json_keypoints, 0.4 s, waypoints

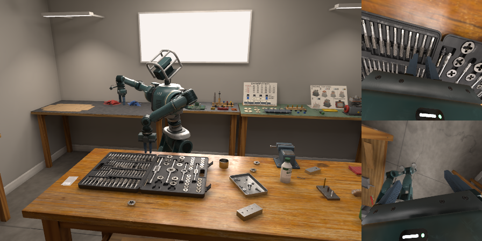R 301 -368 241, 0 1 -100, 0 -100 -1, 110. L 351 398 80, -1 -3 -100, -81 59 0, 21. Base. Camera 872 1869 756, -44 -85 -29, -89 46 -1
{"right": {"points": [300.5, -368.7, 361.0, 300.5, -302.9, 241.5, 300.5, -432.9, 240.6]}, "left": {"points": [352.8, 401.2, 199.5, 334.4, 409.9, 79.5, 367.6, 385.9, 79.7]}, "base": [0.0, 0.0, 0.000]}

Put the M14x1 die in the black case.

{"right": {"points": [300.9, -368.7, 360.6, 300.9, -302.8, 241.1, 300.9, -432.8, 240.2]}, "left": {"points": [353.5, 401.2, 201.5, 321.3, 419.8, 81.6, 381.2, 376.4, 81.6]}, "base": [0.0, 0.2, 0.000]}
